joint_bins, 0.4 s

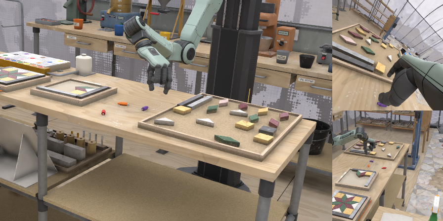R joints -2 28 90 44 -108 -68, 612 160 89, 1 8 -100, 4 100 8, 37, tips 19 17 149, 19 95 150, 8 52 89, -13 49 79. Torso joints 664. Base. Camera 1836 1290 535, -71 -63 -31, -68 73 8

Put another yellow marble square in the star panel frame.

95 126 127 115 133 131 81 128 128 128 128 128 128 128 128 128 128 128 128 128 128 128 128
